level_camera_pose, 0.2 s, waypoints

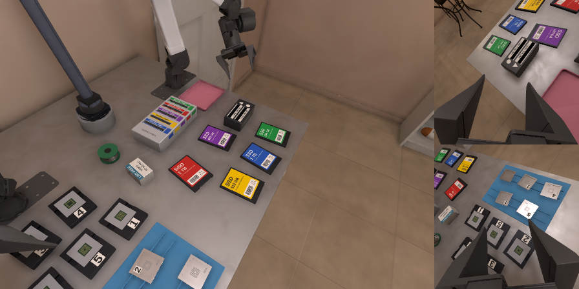R -229 403 88, 69 70 19, 18 9 -98, 75. L 104 415 688, 33 64 -70, -89 45 -2, 75. Camera 530, 5 75 66, 100 -7 0
R443601272569570519518509402075 L526604422533564430411545498075

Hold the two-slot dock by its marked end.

R446600276565573521529503404075 L527604421530565430410543501075
